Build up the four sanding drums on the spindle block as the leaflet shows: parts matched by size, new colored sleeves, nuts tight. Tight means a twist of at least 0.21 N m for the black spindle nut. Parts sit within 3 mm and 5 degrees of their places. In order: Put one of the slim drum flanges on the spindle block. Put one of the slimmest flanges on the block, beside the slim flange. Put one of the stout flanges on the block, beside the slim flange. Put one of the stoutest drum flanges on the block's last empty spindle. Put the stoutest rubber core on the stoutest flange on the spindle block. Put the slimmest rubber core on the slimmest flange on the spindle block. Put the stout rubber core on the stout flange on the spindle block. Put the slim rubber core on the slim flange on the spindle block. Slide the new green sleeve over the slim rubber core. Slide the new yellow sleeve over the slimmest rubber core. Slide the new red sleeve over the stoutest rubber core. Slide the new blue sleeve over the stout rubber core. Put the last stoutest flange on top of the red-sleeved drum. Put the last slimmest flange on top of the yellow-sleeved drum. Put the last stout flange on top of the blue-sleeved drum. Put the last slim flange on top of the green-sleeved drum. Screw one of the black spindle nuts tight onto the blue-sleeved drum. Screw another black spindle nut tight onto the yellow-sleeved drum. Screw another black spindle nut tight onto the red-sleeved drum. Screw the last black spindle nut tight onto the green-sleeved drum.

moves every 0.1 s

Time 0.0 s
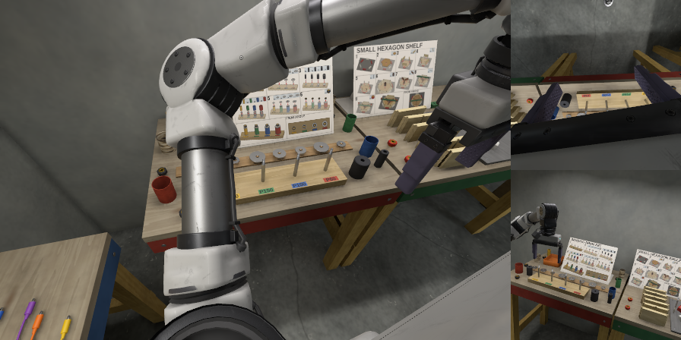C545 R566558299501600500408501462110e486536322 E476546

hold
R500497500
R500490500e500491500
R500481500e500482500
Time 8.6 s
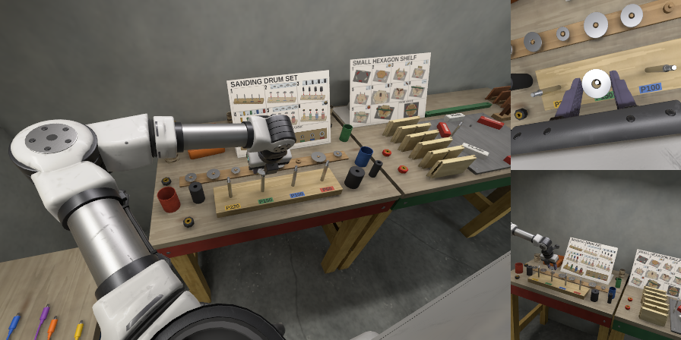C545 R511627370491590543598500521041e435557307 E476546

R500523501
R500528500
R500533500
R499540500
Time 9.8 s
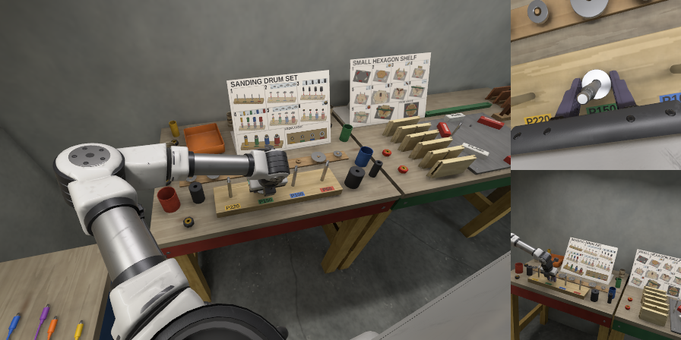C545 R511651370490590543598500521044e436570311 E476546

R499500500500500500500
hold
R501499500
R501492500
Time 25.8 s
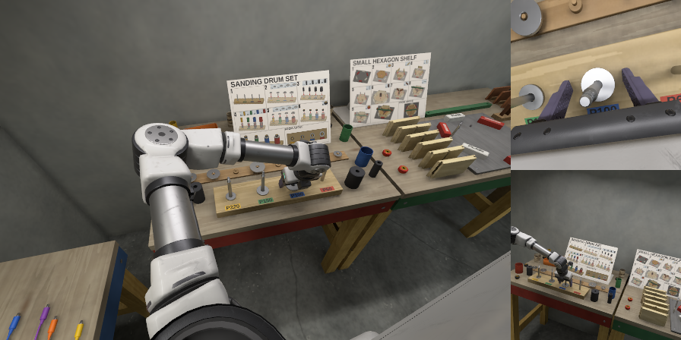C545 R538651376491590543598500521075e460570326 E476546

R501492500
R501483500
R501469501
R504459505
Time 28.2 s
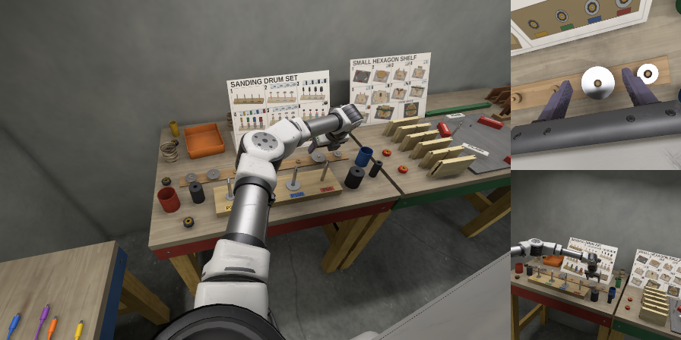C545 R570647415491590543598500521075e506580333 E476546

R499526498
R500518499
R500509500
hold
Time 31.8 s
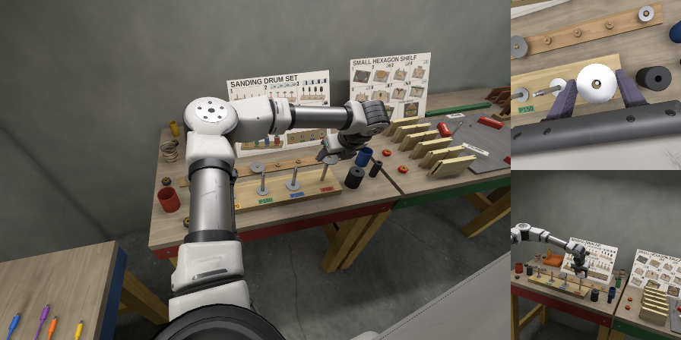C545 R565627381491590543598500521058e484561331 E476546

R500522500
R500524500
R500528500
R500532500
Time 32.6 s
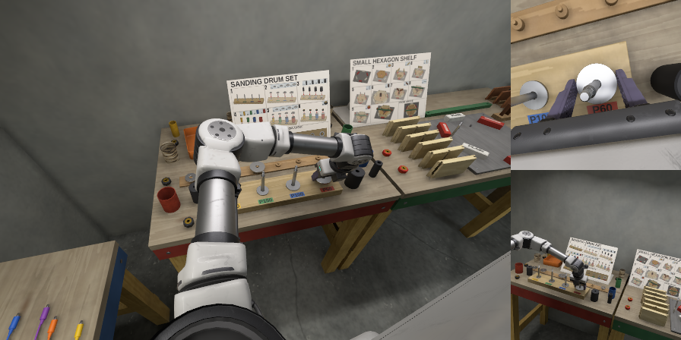C545 R565650381491590543598500521058e485573333 E476546

R500508500
hold
hold
R500500500500500500515
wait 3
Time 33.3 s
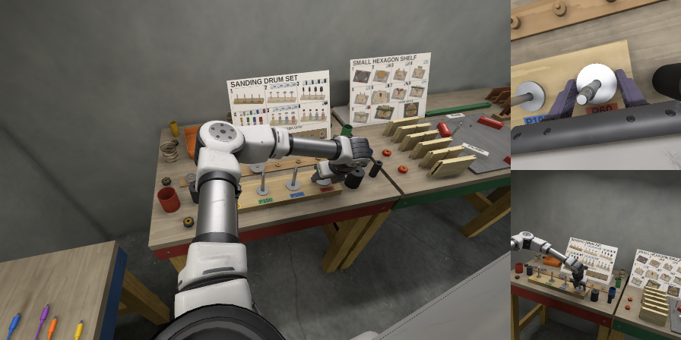C545 R565651381491590543598500521064e486574333 E476546

hold
hold
R500498500
R500491500
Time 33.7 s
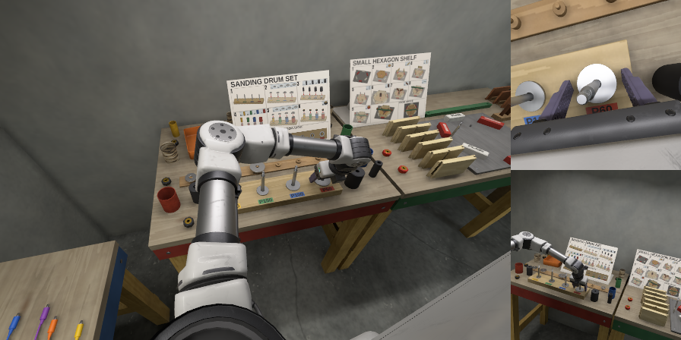C545 R565651381491590543598500521073e486574333 E476546

R500481500
R500467500
R501454500e497473496
R507447501
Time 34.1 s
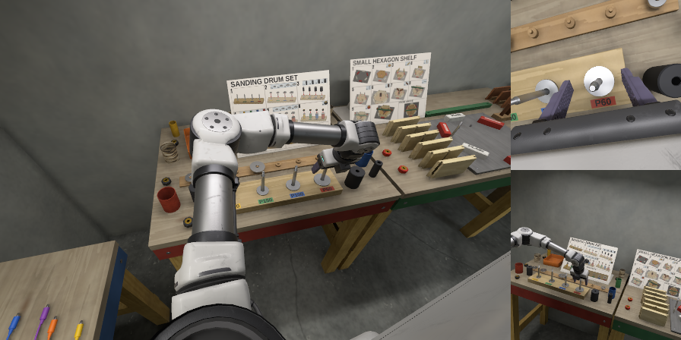C545 R565639381491590543598500521073e484567332 E476546

R516446501499500500500
R531457502498500500500
R544469504497500499500
R554488505497500499500
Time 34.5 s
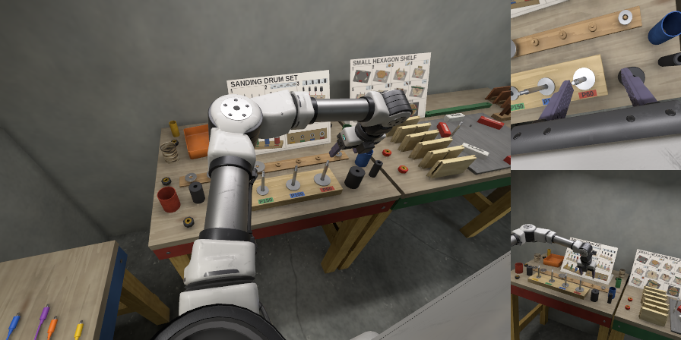C545 R579620382491591540598500521073e494560331 E476546

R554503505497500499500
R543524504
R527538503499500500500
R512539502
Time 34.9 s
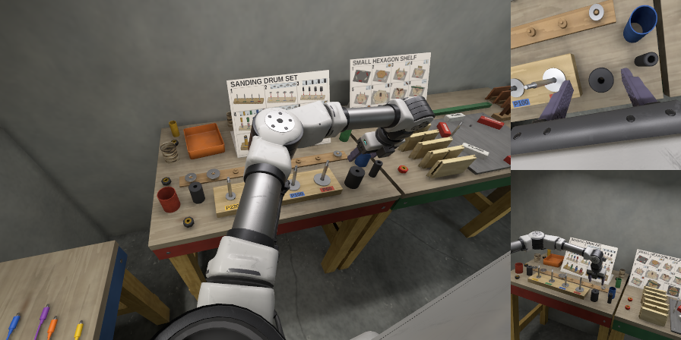C545 R594630383491592538598501521073e512566331 E476546

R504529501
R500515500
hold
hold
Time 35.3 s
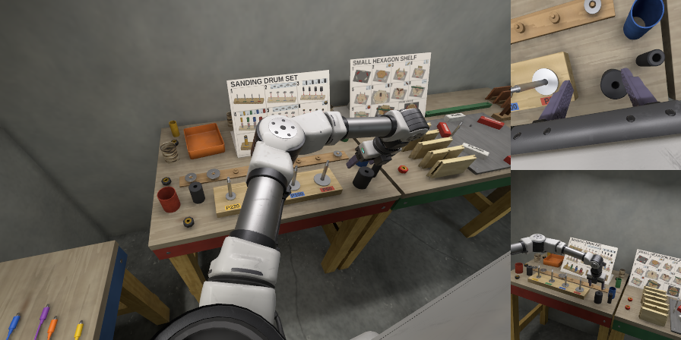C545 R594636383491592538598501521073e514570331 E476546

hold
hold
R506500499500500499494
R512500498
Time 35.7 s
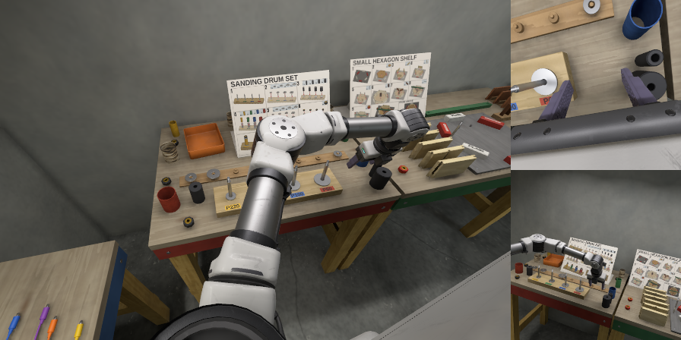C545 R596636383492592538598500521073e514570331 E476546

R516500497500500500500
R515500497
R509500498
R504500499
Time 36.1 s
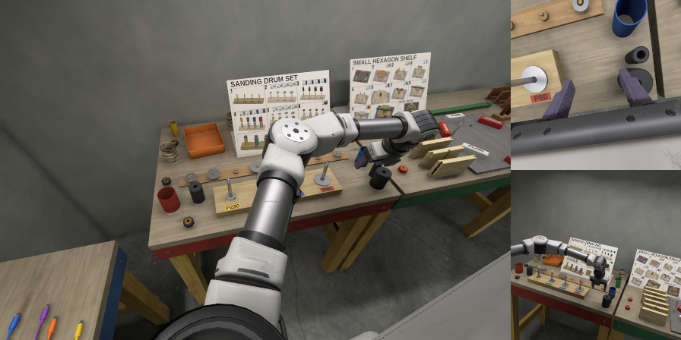C545 R600636381492592538598500521067e520571330 E476546

hold
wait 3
R507500500
R517500500
R530500499
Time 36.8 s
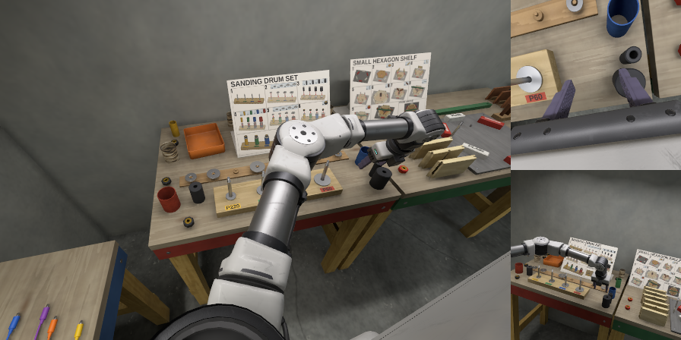C545 R605636381492592538598500521067e523572329 E476546

R536500499
R534500499
R525500499
R513500500
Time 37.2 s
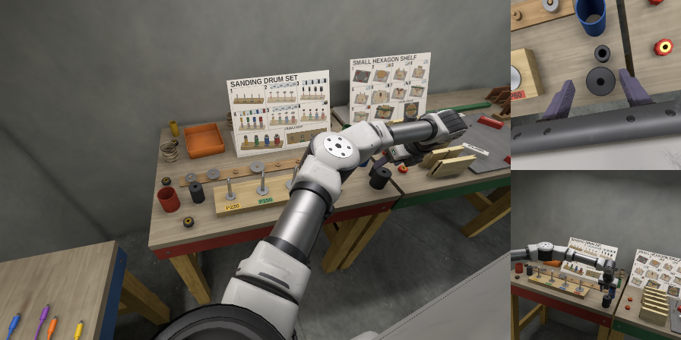C545 R617636381491592538598501521067e538574323 E476546

hold
hold
hold
R501506500
R501513500
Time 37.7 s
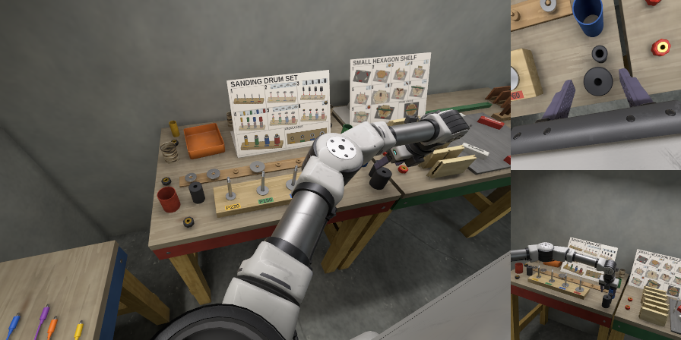C545 R617636381492592538598500521067e539575322 E476546

R500523499
R499528500
R500526500
R500518500
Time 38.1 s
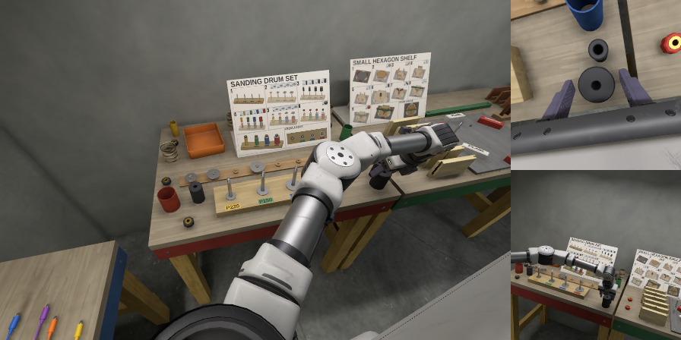C545 R617645381491592538598500521067e540580322 E476546

R500509500
hold
R500500500
hold
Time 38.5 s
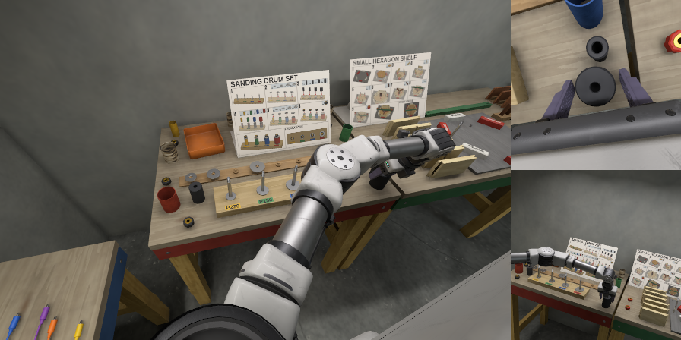C545 R617649381492592538598500521067e540581322 E476546

hold
R500500501500500500480
hold
hold
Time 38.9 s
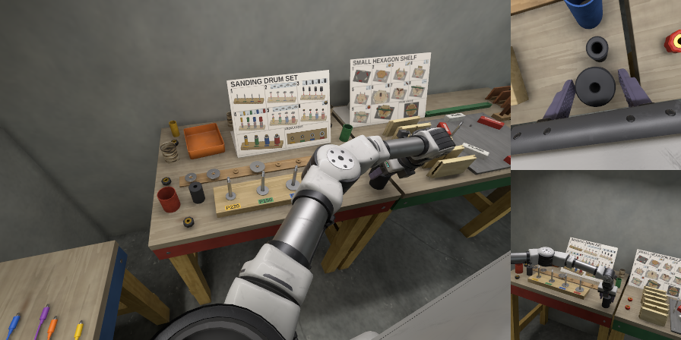C545 R617649381492592538598500521065e540581322 E476546

hold
hold
hold
R500495499500500500496
R500487499
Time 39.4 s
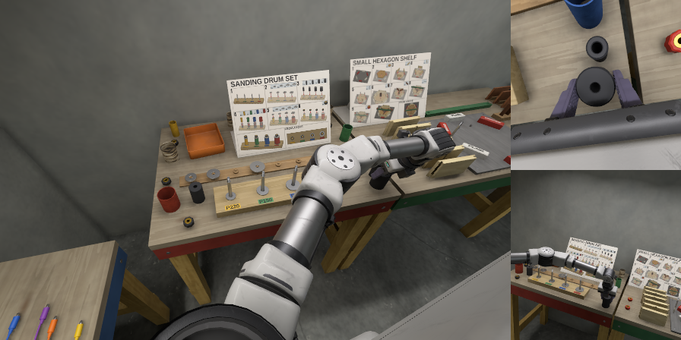C545 R617648381491592538598501521051e540581322 E476546

R499472500
R497458500
R490449499
R480447499
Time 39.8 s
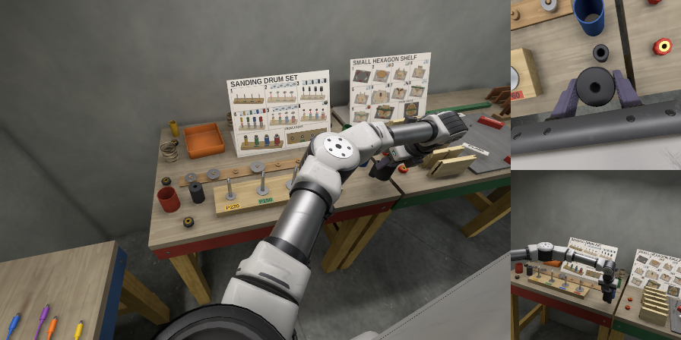C545 R616636380492592538598500521051e537573323 E476546

R466453500
R455462500
R447472499
R444478498
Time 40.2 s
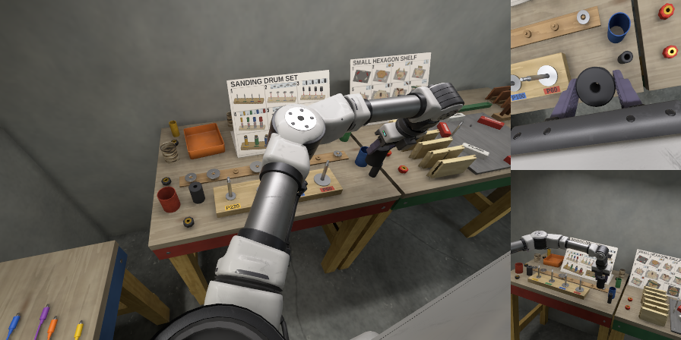C545 R602619381492592539598500521051e518562329 E476546

R442481498
R442482498
R443485499
R445490499
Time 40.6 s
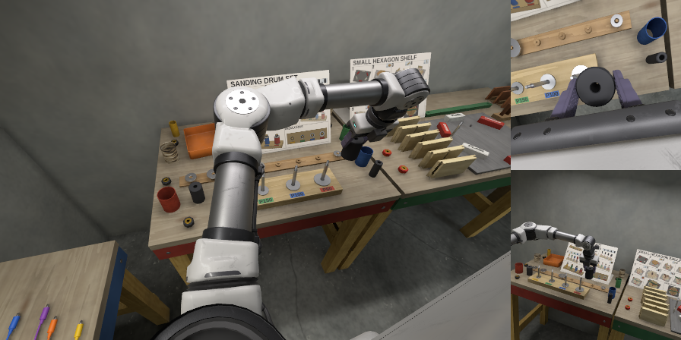C545 R577610381492592539598500521051e495555330 E476546

R457501499
R475512499
R491515500
R498510500
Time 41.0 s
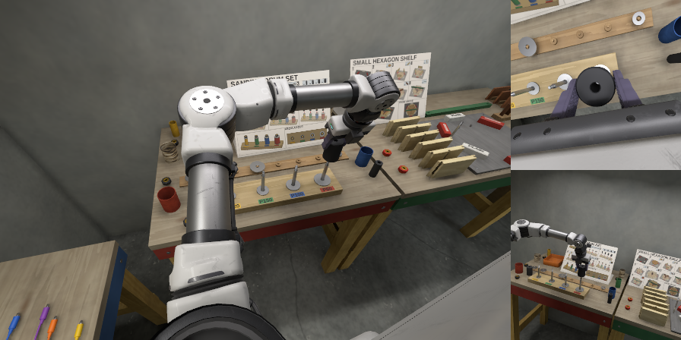C545 R565613380492592538598500521051e484555329 E476546

hold
hold
hold
R499506502
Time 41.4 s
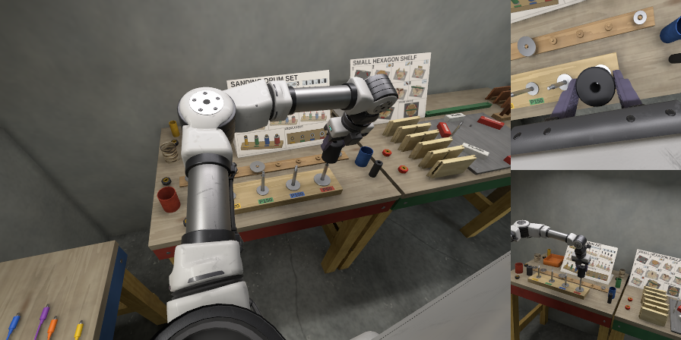C545 R565614381492592538598500521051e483556329 E476546

R499513503
R499520502
R500523501
R500528500
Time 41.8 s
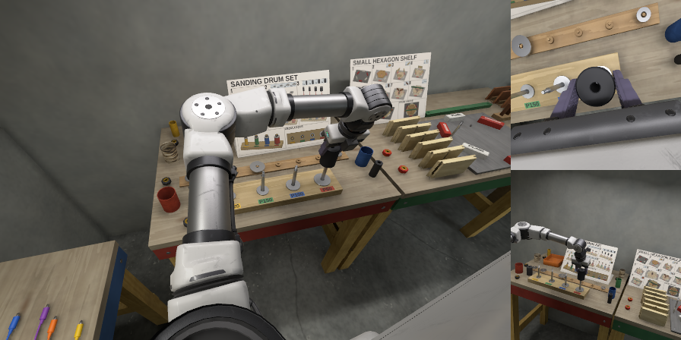C545 R565621381492592538598500521051e483559330 E476546

R500531500
R499535500
R499536500
R499531500
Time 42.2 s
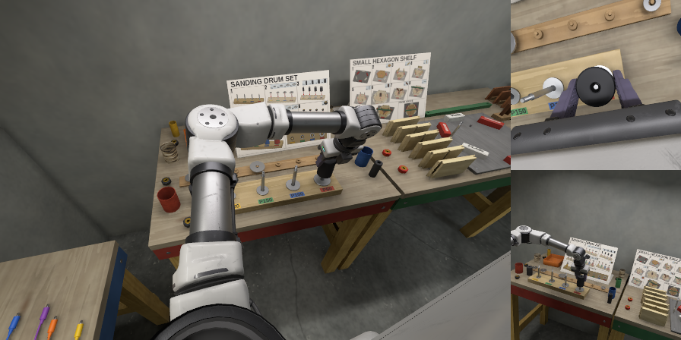C545 R565634381492592538598500521051e483566332 E476546

R500521501
R499509500
hold
R499500501
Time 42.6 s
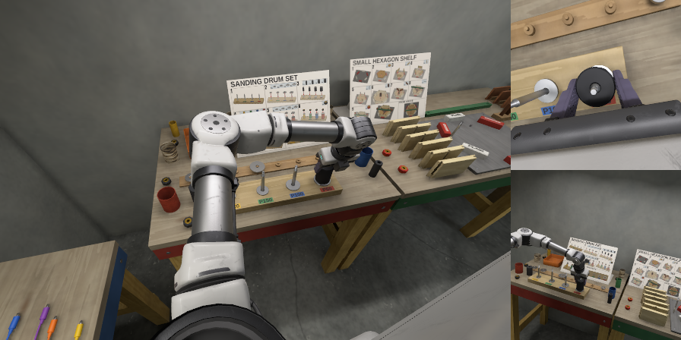C545 R565640381492592538598500521051e484568332 E476546

hold
hold
R499500501500500500514
hold
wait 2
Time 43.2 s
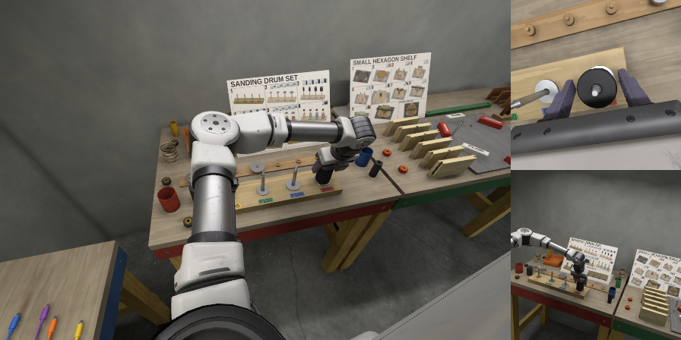C545 R565640381492592538598500521064e484568332 E476546

hold
R501500499
R501495499
R500487500
R502473501
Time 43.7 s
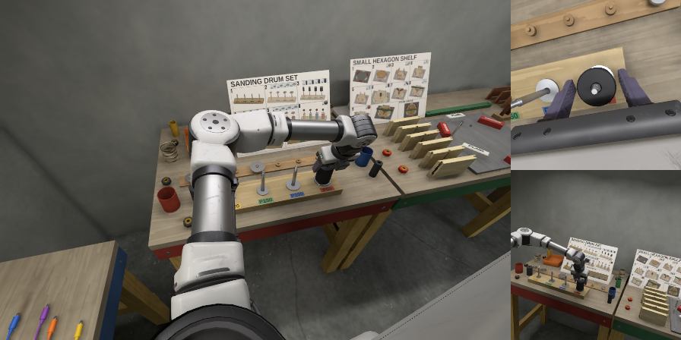C545 R565639381492592538598500521065e484567332 E476546

R505460501
R516454503500502500500
R531458507500503500500
R545471510500505500500
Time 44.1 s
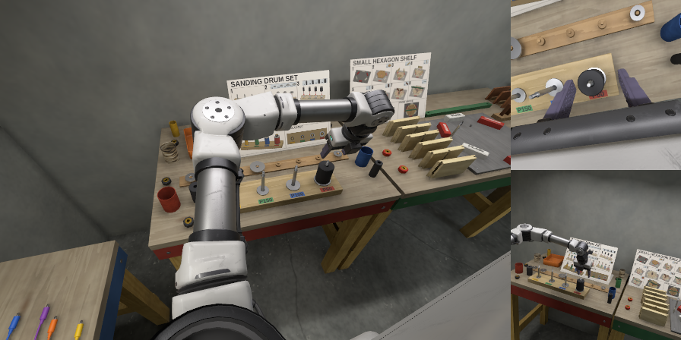C545 R571621383493592538598500519065e489560331 E476546

R554487512500506500500
R558500513500506500500
R559507514500506500500
R559510514501507500500
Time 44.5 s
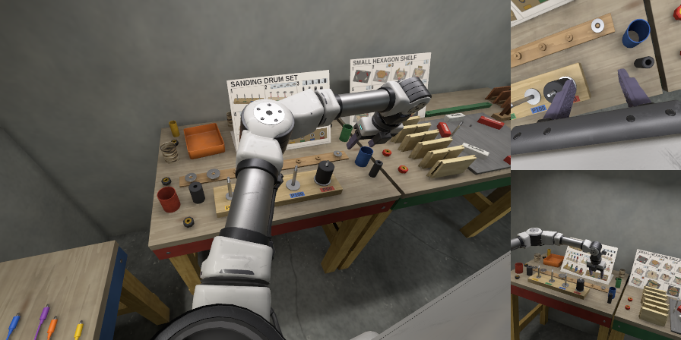C545 R593619387496592538599500511065e511563330 E476546

R559512514501507499500
R553519512501506499500
R543531510501504500500
R529536508501503500500
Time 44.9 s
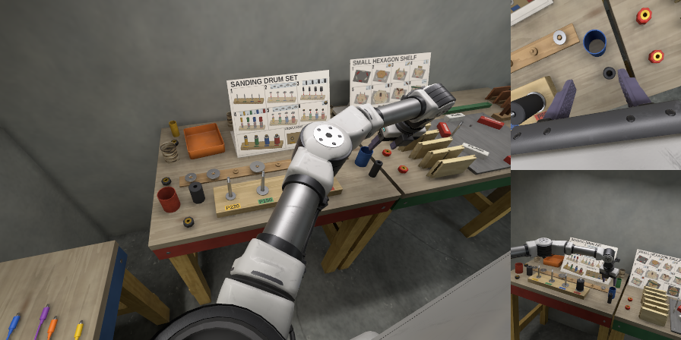C545 R614626391499592538600500503065e536571323 E476546

R515532505
R505521503
hold
R500503500
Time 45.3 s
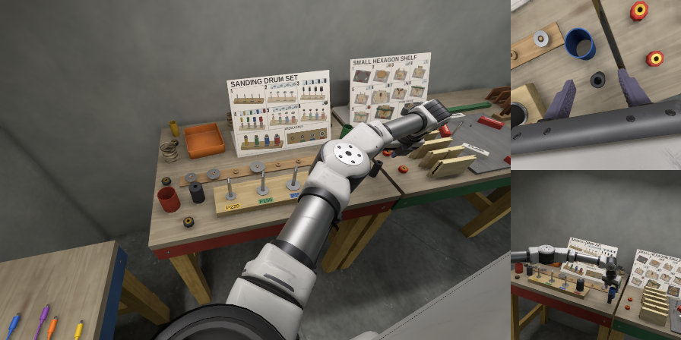C545 R618636392499592539600500501065e542577320 E476546

hold
hold
R500506501500500500477
R500514501
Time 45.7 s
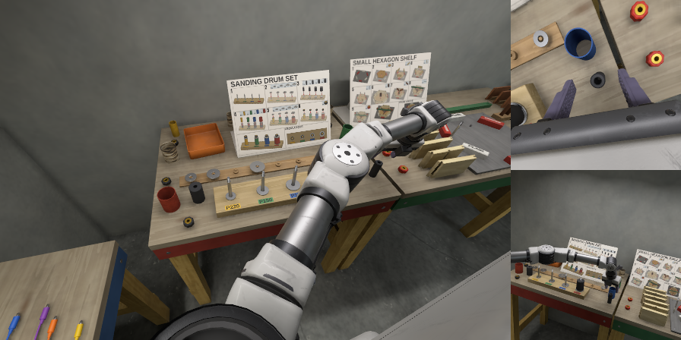C545 R618636392499592539600500501065e542577320 E476546

R500523500
R500527500
R500525500
R501518500
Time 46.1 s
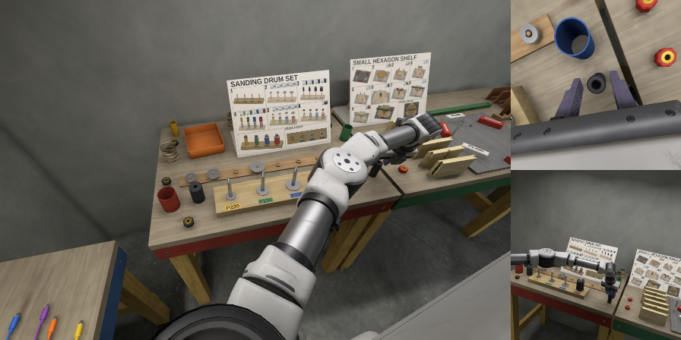C545 R618646392499592539600500501042e543582320 E476546

R500509500
hold
hold
hold
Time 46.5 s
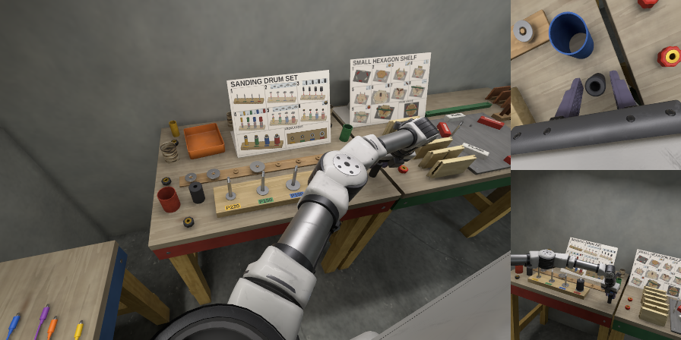C545 R618648392499592539600500501042e543583320 E476546

R500500500500500500480
hold
hold
hold
hold
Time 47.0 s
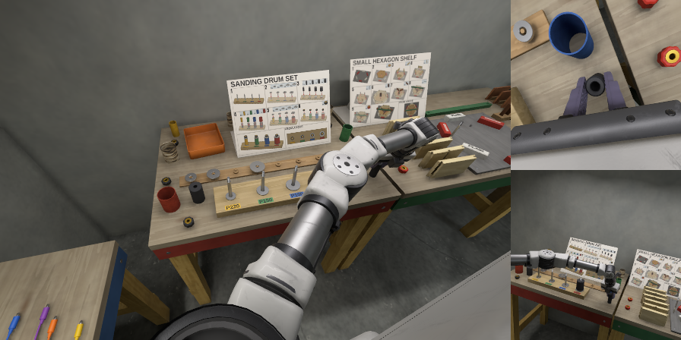C545 R618648392499592539600500501025e543583320 E476546

hold
R500496500
R500488500
R500474500
R499461500
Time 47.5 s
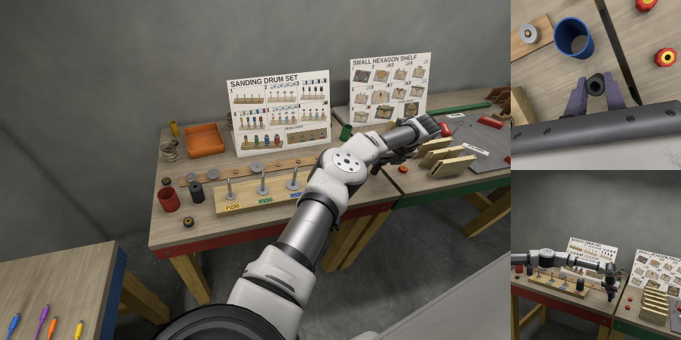C545 R618644392499592539600500501025e542581320 E476546

R495451499
R487448497
R475452494500499500500
R463460491
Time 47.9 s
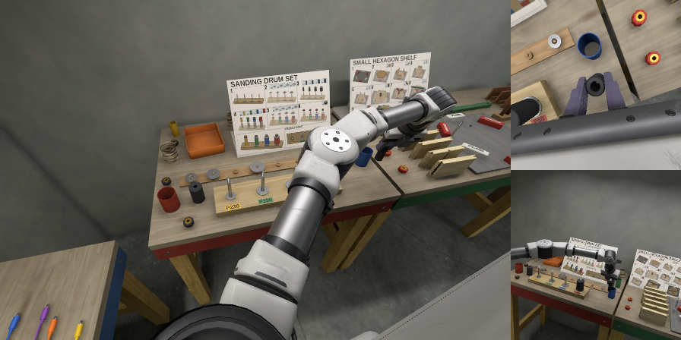C545 R613624392499592539600500502025e534569324 E476546

R453471489499498500500
R447482488499497501500
R444490487499497501500
R444493486
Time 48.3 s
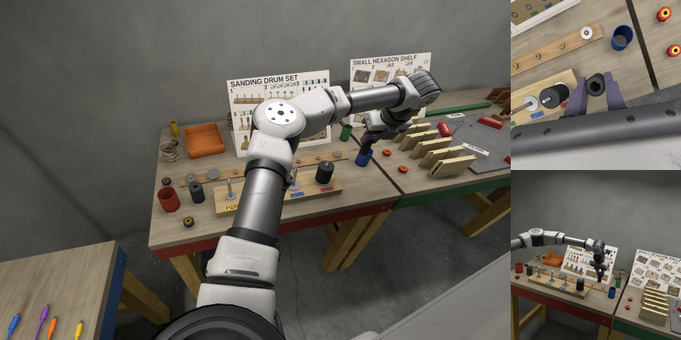C545 R593615387498592539600500505025e510561330 E476546

R443494486499497500500
R443494486
R443494486499497501500
R443494487500497501500
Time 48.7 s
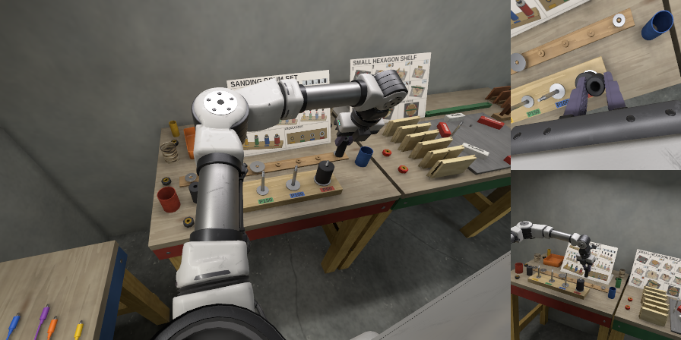C545 R573612383498592539600500507025e486556330 E476546

R444494487500497500500
R443494486499497500500
R444494486
R444494487499497500500
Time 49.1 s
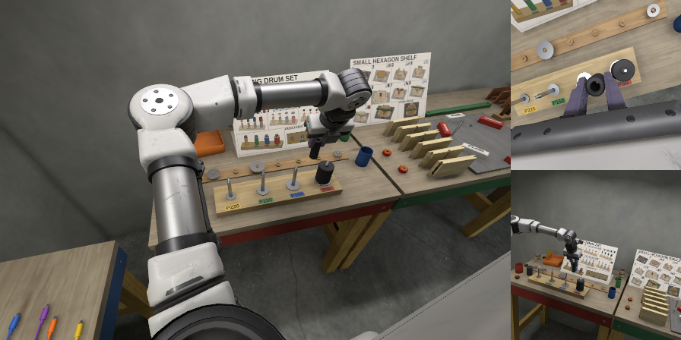C545 R548609378496592539599500511025e465552324 E476546

R444494487
R443493487500497501500
R444493486500497501500e455499470
R444494487
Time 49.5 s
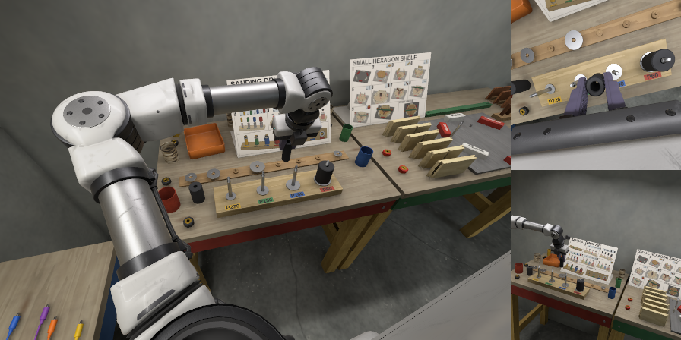C545 R526606373494592539599500515025e446550313 E476546

R444494487499498500500
R444493487499497500500
R445494486
R445495487500498500500
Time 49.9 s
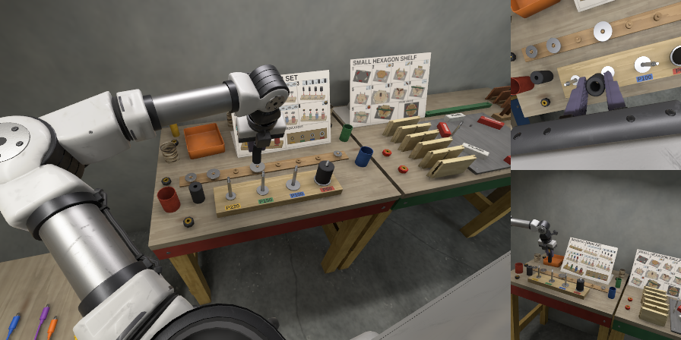C545 R506604369493592538598500518025e430551298 E476546

R449504488500498500500
R457518490500498500500
R470527493499498501500
R485527497
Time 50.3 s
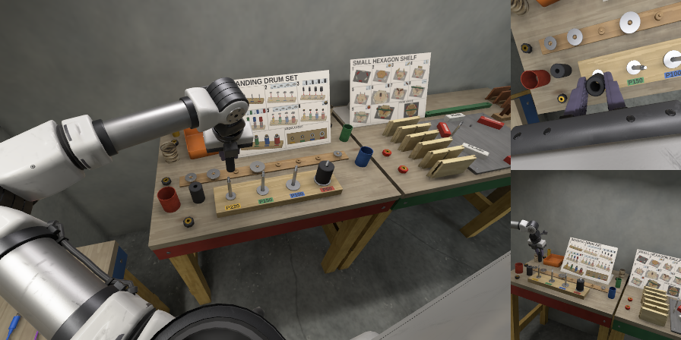C545 R485609364492592538598500521025e419555285 E476546

R495518499
hold
R500502500
hold
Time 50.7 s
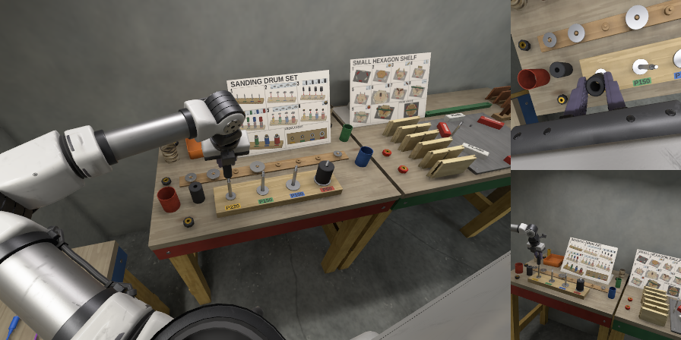C545 R484614364491592538598501521025e418557285 E476546

hold
R500506501
R499514502
R499520502
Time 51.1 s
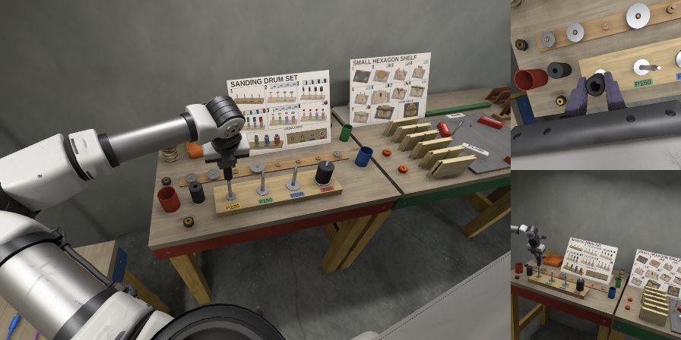C545 R484617365491592538598501521025e418558285 E476546

R500523501
R500527500
R500532500
R500536500501500499500
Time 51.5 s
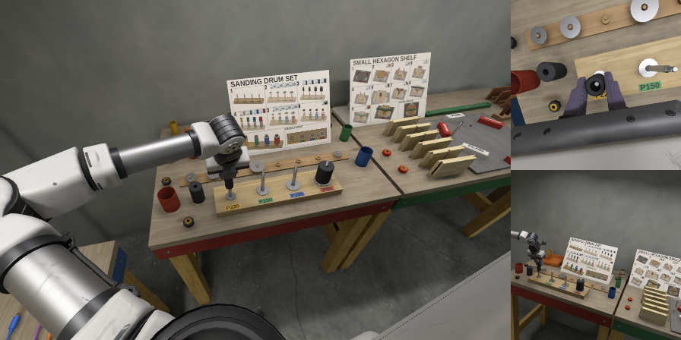C545 R484627365491592537598501521026e418563287 E476546

R500536500
R500530500
R500520500
R500509500
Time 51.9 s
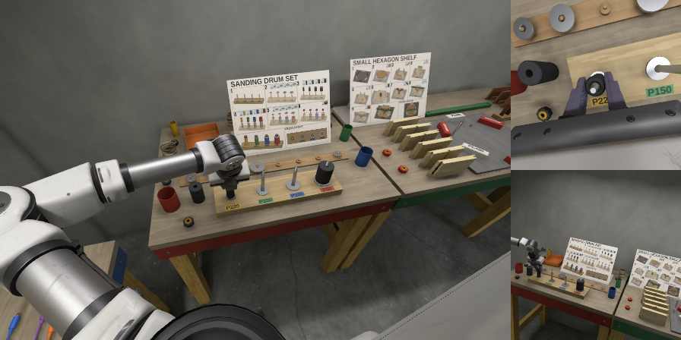C545 R484639364492592538598500521026e417570288 E476546

hold
hold
R500503500499500500532
hold
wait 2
